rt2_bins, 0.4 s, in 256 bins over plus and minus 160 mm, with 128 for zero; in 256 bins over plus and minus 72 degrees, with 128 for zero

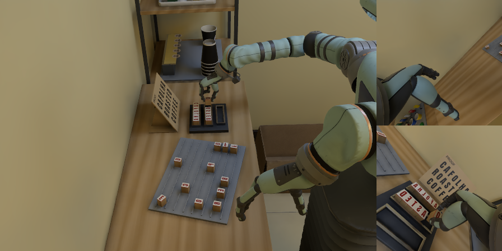R 495 -475 72, 4 1 -100, 100 0 4, 8, tips 13 24 104, 13 52 105, 6 38 53. L 392 324 392, 0 0 -100, -100 0 0, 81, tips 13 10 103, 18 -89 104, 3 -89 105. Base. Camera 491 738 903, 6 -78 -62, -100 -3 -6

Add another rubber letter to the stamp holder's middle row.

0 128 129 118 128 126 127 255 128 128 128 128 128 128 128 128 128 128 128 128 128 128 128 0 128 128 128 128 128 128 128 128 128 128 128 128
